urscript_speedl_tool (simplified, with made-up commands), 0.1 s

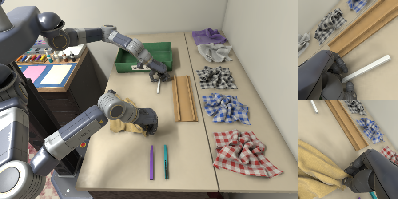R -52 607 461, 0 100 0, 87 0 49, 0, tips 15 40 125, 22 51 126, 5 46 125, -13 47 122, -28 49 110. L 15 644 799, 0 100 0, -100 0 4, 11, tips 17 -28 107, 18 -66 108, 6 -43 74, -10 -40 66, -22 -39 59. Base. Camera 641, -5 70 72, 100 7 0

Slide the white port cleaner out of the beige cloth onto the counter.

right: speedl(in_tool([0.000, 0.000, 0.000, 0.00, 0.00, 0.00]), a=5)
right: rq_move(255)
right: set_thumb([0.000, 0.000, 0.000])
right: set_index([0.000, 0.000, 0.000])
right: set_middle([0.000, 0.000, 0.000])
right: set_ring([0.000, 0.000, 0.000])
right: set_little([0.000, 0.000, 0.000])
left: speedl(in_tool([0.000, 0.000, -0.034, 0.00, 0.00, 0.00]), a=5)
left: rq_move(224)
left: set_thumb([0.000, 0.000, 0.000])
left: set_index([0.000, 0.000, 0.000])
left: set_middle([0.000, 0.000, 0.000])
left: set_ring([0.000, 0.000, 0.000])
left: set_little([0.000, 0.000, 0.000])
set_base([0.000, 0.000, 0.00])
